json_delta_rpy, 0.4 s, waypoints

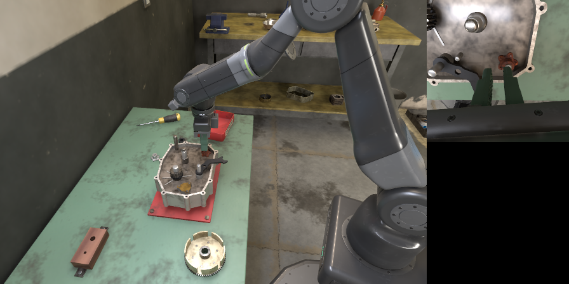R 585 -79 141, 0 0 -100, 38 -92 0, 14. Camera 278 477 676, 34 -69 -64, -90 -43 -1

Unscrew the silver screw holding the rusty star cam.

{"arm": {"position": {"x": 3.9, "y": -15.3, "z": -8.2}, "rotation": {"roll": -0.2, "pitch": -0.1, "yaw": -14.2}}}
